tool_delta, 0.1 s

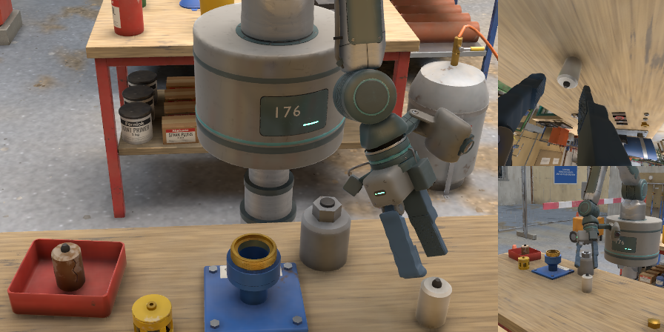R 271 618 767, 44 84 -32, 59 0 81, 58. Camera 721, 0 53 85, 100 0 0

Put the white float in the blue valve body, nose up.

R498498530500500500500
